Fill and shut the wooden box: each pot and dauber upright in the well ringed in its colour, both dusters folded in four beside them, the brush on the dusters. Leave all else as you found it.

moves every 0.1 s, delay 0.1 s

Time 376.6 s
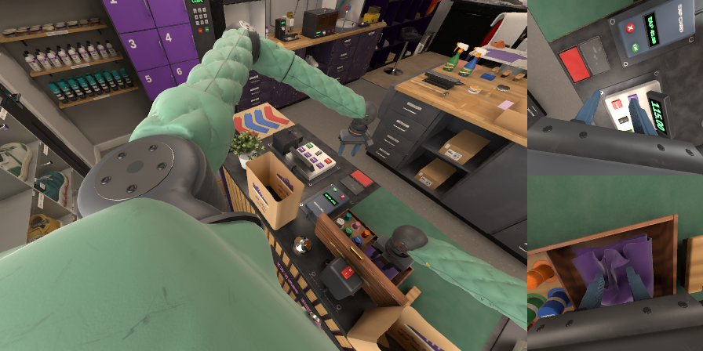C550 R608698306502600498555497417040e662592204 L593658414500600500400500500051e478547416 E555550

R500500498501500501500
hold
hold
hold
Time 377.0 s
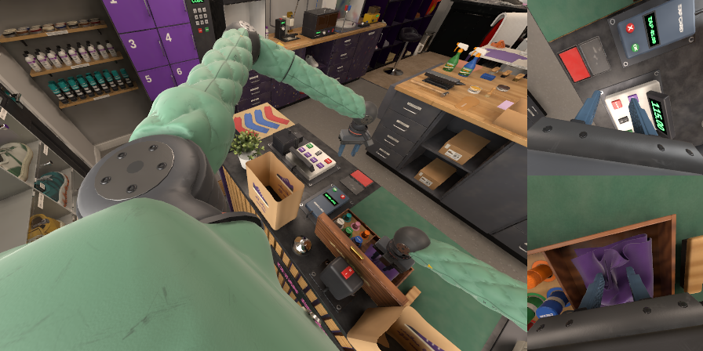C550 R608698305501600499555499417040e662592203 L593658414500600500400500500051e478547416 E555550

hold
R500501499
hold
hold
hold
R500502498
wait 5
R500501499
R499501499501500500500
hold
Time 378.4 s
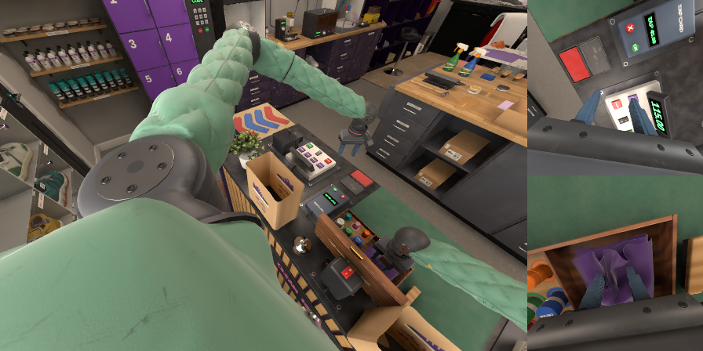C550 R608698306500600499555499417040e662592203 L593658414500600500400500500051e478547416 E555550

hold
hold
R500502499
hold
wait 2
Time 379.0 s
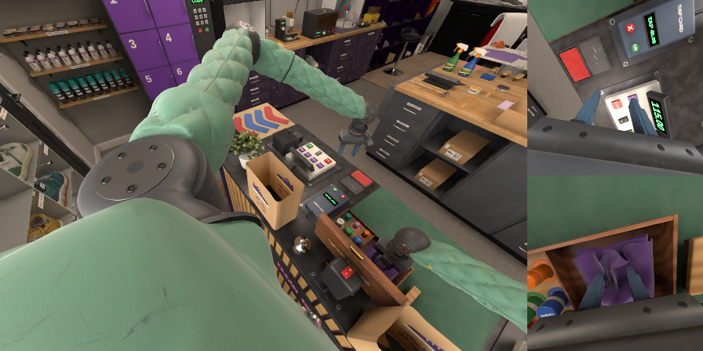C550 R609698306500600500555500417040e662592203 L593658414500600500400500500051e478547417 E555550

hold
R499501498500500500500
hold
R499502499501500500500
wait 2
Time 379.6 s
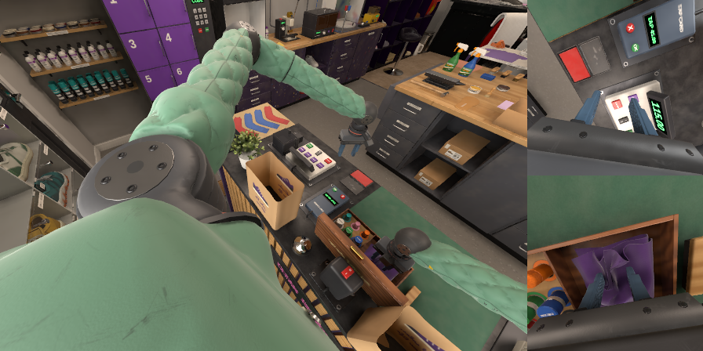C550 R608698306500600501555501417040e662593202 L593658414500600500400500500051e478547416 E555550

hold
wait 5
R499501499500500501505
R498501500
R498501501500500500509
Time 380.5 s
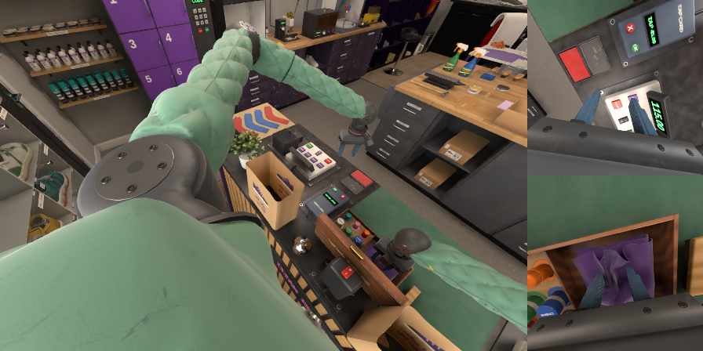C550 R608698306499600501555502417044e662593202 L593658414500600500400500500051e478547417 E555550

R497501502
R497501502501500500506
R497501501
R498501501500500500506
